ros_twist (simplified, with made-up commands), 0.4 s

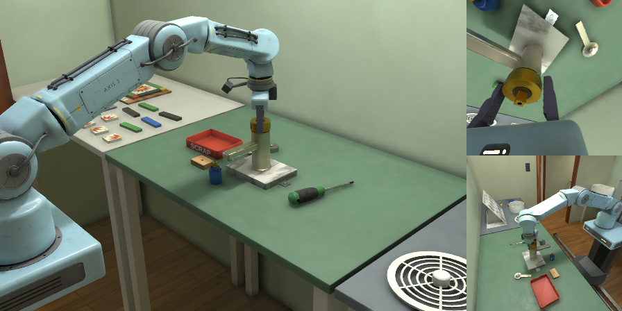R 762 62 149, 0 1 -100, 72 70 1, 64. Base. Camera -192 -950 680, 59 70 -42, 75 -66 -4

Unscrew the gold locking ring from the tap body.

twist: {linear: {x: 0.018, y: -0.061, z: 0.000}, angular: {x: 0.01, y: 0.02, z: -2.11}}
gripper: {position: 0.064}
cmd_vel: {linear: {x: 0.000, y: 0.000}, angular: {z: 0.000}}
